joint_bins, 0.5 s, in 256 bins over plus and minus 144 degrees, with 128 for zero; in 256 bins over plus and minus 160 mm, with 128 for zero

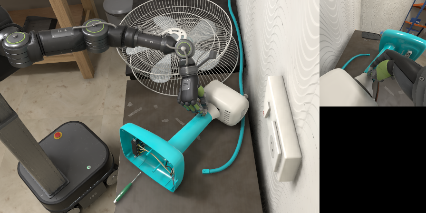R joints 82 21 -84 39 44 -68 123, 393 -657 103, 14 -48 -87, -94 -34 4, 4, tips 16 36 113, 19 62 112, 7 51 61, -12 47 56, -25 45 51. Torso joints 707. Camera -128 -1172 1102, 34 51 -79, 72 -69 -13

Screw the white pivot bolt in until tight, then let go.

128 128 128 128 128 128 128 0 128 128 128 128 128 128 128 128 128 128 129 127 128 128 128 128
